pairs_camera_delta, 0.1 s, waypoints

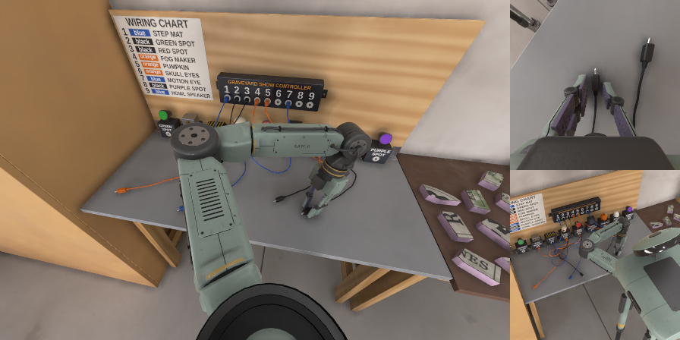R 178 117 624, -23 77 59, -51 -61 61, 26. Base. Head 11 46. Camera 552, 0 -70 -71

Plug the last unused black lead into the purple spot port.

position x=+0 y=+0 z=+0 rotation rx=+0.1 ry=+0.0 rz=+0.0 grip=-26 | base forward=+0 left=+1 turn_left=+0.0 | head pan=-0.6 tilt=+0.3
